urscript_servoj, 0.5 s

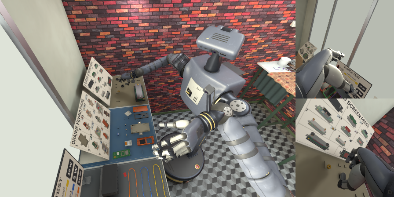R joints -42 56 26 113 8 -50 65, 403 -582 952, 22 -23 -95, 76 -57 32, 20, tips 17 23 107, 17 71 108, 6 44 74, -10 40 66, -21 39 60. L joints 73 68 -33 143 -142 88 -60, 483 245 1408, 80 -46 -38, -58 -73 -35, 96, tips 15 12 123, 21 -106 124, 4 -106 125, -13 -107 122, -28 -104 102. Torso joints 798. Base. Camera 613 428 1805, -29 -63 -72, -91 40 1
servoj([-0.7317, 0.9829, 0.4590, 1.9803, 0.1462, -0.8753, 1.1389]) # right
rq_move(203) # right
set_thumb([0.017, 0.023, 0.107]) # right
set_index([0.017, 0.071, 0.108]) # right
set_middle([0.006, 0.044, 0.074]) # right
set_ring([-0.010, 0.040, 0.066]) # right
set_little([-0.021, 0.039, 0.060]) # right
servoj([1.2765, 1.1793, -0.5782, 2.5035, -2.4705, 1.5423, -1.0435]) # left
rq_move(0) # left
set_thumb([0.015, 0.012, 0.123]) # left
set_index([0.021, -0.106, 0.124]) # left
set_middle([0.004, -0.106, 0.125]) # left
set_ring([-0.013, -0.107, 0.122]) # left
set_little([-0.028, -0.104, 0.102]) # left
set_torso([0.798])
set_base([0.000, 0.000, 0.0000])

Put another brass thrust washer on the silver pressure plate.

servoj([-0.6206, 1.0257, 0.3108, 1.8590, 0.1001, -0.7283, 1.1032]) # right
rq_move(204) # right
set_thumb([0.016, 0.023, 0.107]) # right
set_index([0.016, 0.071, 0.108]) # right
set_middle([0.006, 0.043, 0.074]) # right
set_little([-0.021, 0.039, 0.059]) # right
servoj([1.2760, 1.1796, -0.5783, 2.5031, -2.4708, 1.5414, -1.0434]) # left
set_base([0.000, 0.000, -0.0004])
